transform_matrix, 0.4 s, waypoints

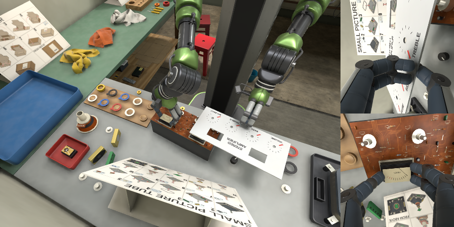R 538 -58 128, 3 2 -100, -1 100 2, 41, tips 0 -29 145, 12 29 146, -12 29 146. L 474 209 185, 92 0 -40, -40 0 -92, 0, tips 0 21 147, 12 14 118, -12 15 118. Base. Camera 853 185 703, -48 -34 -81, -54 84 -4
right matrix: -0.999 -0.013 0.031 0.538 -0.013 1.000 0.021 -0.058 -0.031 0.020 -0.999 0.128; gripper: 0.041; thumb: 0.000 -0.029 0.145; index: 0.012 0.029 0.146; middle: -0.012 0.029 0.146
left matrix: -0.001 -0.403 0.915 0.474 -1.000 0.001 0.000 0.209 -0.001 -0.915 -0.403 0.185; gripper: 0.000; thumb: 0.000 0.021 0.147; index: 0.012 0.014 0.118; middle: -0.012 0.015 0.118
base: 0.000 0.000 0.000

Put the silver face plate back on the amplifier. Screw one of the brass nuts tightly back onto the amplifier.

right matrix: -1.000 -0.007 0.029 0.538 -0.007 1.000 0.019 -0.058 -0.029 0.019 -0.999 0.136; gripper: 0.049; thumb: 0.000 -0.034 0.145; index: 0.012 0.034 0.146; middle: -0.012 0.034 0.146
left matrix: -0.001 -0.400 0.916 0.474 -1.000 0.001 0.000 0.209 -0.001 -0.916 -0.400 0.185; thumb: 0.000 0.005 0.142; index: 0.012 0.018 0.115; middle: -0.012 0.017 0.116
